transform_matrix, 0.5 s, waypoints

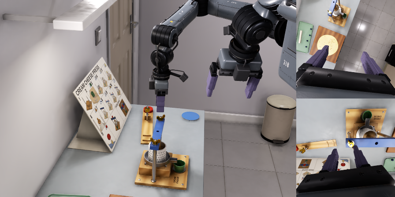R 470 -282 233, 0 -1 -100, 12 99 -1, 44. L 379 173 504, 1 -35 -94, -99 9 -5, 94. Base. Camera 729 1018 907, -14 -89 -44, -99 15 3
right matrix: -0.993 0.118 -0.002 0.470 0.118 0.993 -0.011 -0.282 0.001 -0.011 -1.000 0.233; gripper: 0.044
left matrix: -0.103 -0.995 0.009 0.379 -0.931 0.094 -0.354 0.173 0.351 -0.045 -0.935 0.504; gripper: 0.094
base: 0.000 0.000 0.000

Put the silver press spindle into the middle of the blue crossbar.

right matrix: -0.993 0.117 -0.005 0.472 0.117 0.993 -0.010 -0.411 0.004 -0.011 -1.000 0.267; gripper: 0.041
left matrix: -0.103 -0.995 0.009 0.379 -0.931 0.093 -0.353 0.173 0.350 -0.045 -0.936 0.504
